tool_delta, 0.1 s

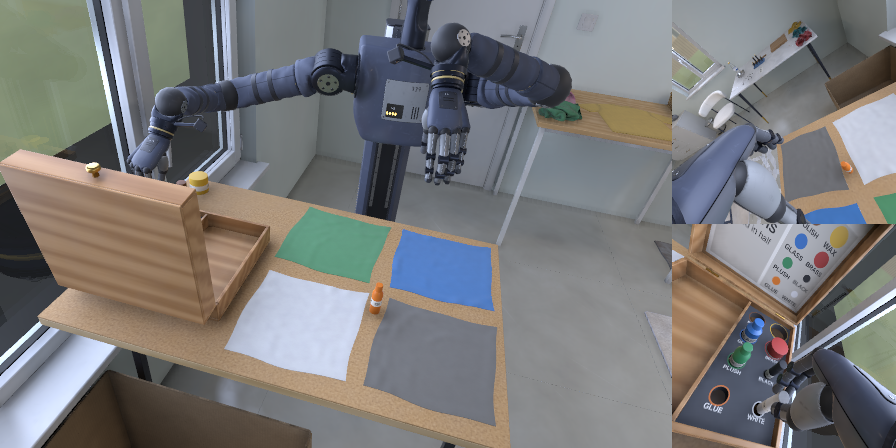R -390 633 969, 0 100 0, -42 0 -91, 9, tips 14 34 125, 24 57 125, 5 59 125, -10 42 56, -22 42 51. L 215 394 783, 0 100 0, 4 0 100, 96, tips 15 12 123, 21 -106 124, 4 -106 125, -13 -107 122, -28 -104 102. Base. Camera 1569, 5 58 81, 100 -9 0

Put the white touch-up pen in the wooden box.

R500499503500500500491t500519494i499494498m500488494r500500500l500500500 L500500500
